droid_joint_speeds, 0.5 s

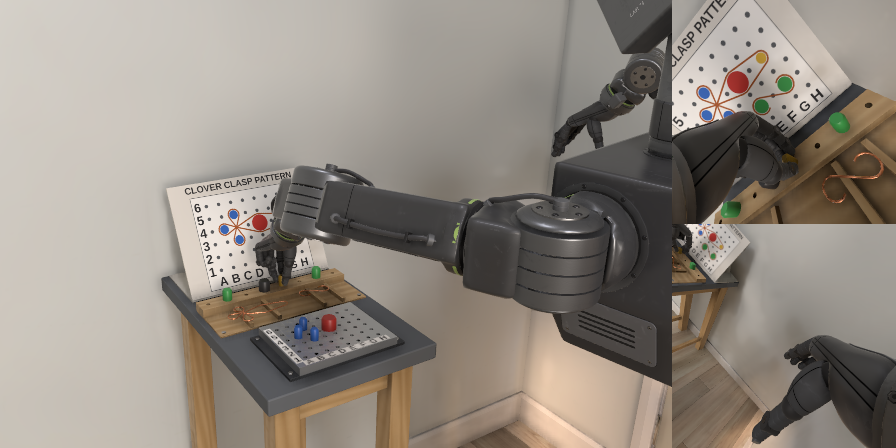R joints -60 78 87 125 85 -81 24, 388 -416 1033, 0 0 -100, 100 0 0, 81, tips 13 -10 103, 18 89 104, 3 90 105, -11 90 102, -24 88 86. L joints 90 14 -115 56 77 -39 46, 701 79 816, 0 0 -100, -98 17 0, 8, tips 13 -30 105, 20 -50 105, 5 -51 106, -8 -34 55, -18 -33 50. Torso joints 643. Base. Camera -249 802 1378, 69 -63 -35, -67 -74 1

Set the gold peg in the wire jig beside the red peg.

[0.00, 0.00, 0.00, 0.00, 0.00, 0.00, 0.00, 0.00, 0.000, 0.000, 0.000, 0.000, 0.000, 0.000, 0.000, 0.000, 0.000, 0.000, 0.000, 0.000, 0.000, 0.000, 0.000, 0.00, 0.00, -0.01, 0.00, -0.01, -0.01, 0.01, 1.00, 0.002, -0.019, -0.008, -0.001, 0.007, -0.002, 0.000, 0.007, -0.005, 0.000, 0.000, -0.005, -0.001, 0.001, -0.002, 0.000, 0.000, 0.000, 0.000]
